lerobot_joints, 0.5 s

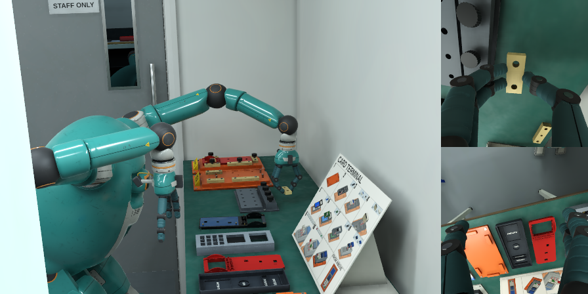R joints 121 120 -79 134 113 -93 -49, 326 -368 171, 0 1 -100, 0 100 1, 126, tips 0 -75 146, 12 74 147, -12 74 147. L joints 130 56 -120 67 -55 70 44, 629 252 58, -3 -2 -100, 94 33 -3, 19, tips 0 19 145, 12 -17 146, -12 -17 146. Torso joints 385. Base. Camera 640 -1674 720, -12 96 -25, 99 12 -4
{"right_j1.pos": 121.1, "right_j2.pos": 120.0, "right_j3.pos": -78.9, "right_j4.pos": 133.7, "right_j5.pos": 113.5, "right_j6.pos": -92.6, "right_j7.pos": -48.8, "right_grip.pos": 100, "right_thumb_x.pos": 0.0, "right_thumb_y.pos": -74.9, "right_thumb_z.pos": 145.6, "right_index_x.pos": 11.5, "right_index_y.pos": 73.6, "right_index_z.pos": 146.7, "right_middle_x.pos": -11.5, "right_middle_y.pos": 73.6, "right_middle_z.pos": 146.7, "left_j1.pos": 130.0, "left_j2.pos": 55.7, "left_j3.pos": -120.2, "left_j4.pos": 66.6, "left_j5.pos": -54.5, "left_j6.pos": 70.0, "left_j7.pos": 44.2, "left_grip.pos": 15, "left_thumb_x.pos": 0.0, "left_thumb_y.pos": 18.8, "left_thumb_z.pos": 144.9, "left_index_x.pos": 11.5, "left_index_y.pos": -16.8, "left_index_z.pos": 146.3, "left_middle_x.pos": -11.5, "left_middle_y.pos": -17.0, "left_middle_z.pos": 146.1, "t1.pos": 385.4, "forward.pos": 0.0, "left.pos": 0.0, "turn_left.pos": 0.0}

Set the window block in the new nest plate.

{"right_j1.pos": 121.2, "right_j2.pos": 120.1, "right_j3.pos": -78.8, "right_j4.pos": 133.6, "right_j5.pos": 113.6, "right_j6.pos": -92.7, "right_j7.pos": -48.8, "right_grip.pos": 100, "right_thumb_x.pos": 0.0, "right_thumb_y.pos": -74.9, "right_thumb_z.pos": 145.6, "right_index_x.pos": 11.5, "right_index_y.pos": 73.6, "right_index_z.pos": 146.8, "right_middle_x.pos": -11.5, "right_middle_y.pos": 73.6, "right_middle_z.pos": 146.8, "left_j1.pos": 137.4, "left_j2.pos": 76.7, "left_j3.pos": -124.2, "left_j4.pos": 92.7, "left_j5.pos": -63.9, "left_j6.pos": 67.5, "left_j7.pos": 47.1, "left_grip.pos": 3, "left_thumb_x.pos": 0.0, "left_thumb_y.pos": 3.0, "left_thumb_z.pos": 138.5, "left_index_x.pos": 11.5, "left_index_y.pos": -4.6, "left_index_z.pos": 141.6, "left_middle_x.pos": -11.5, "left_middle_y.pos": -6.2, "left_middle_z.pos": 141.9, "t1.pos": 385.0, "forward.pos": 0.0, "left.pos": 0.0, "turn_left.pos": 0.0}
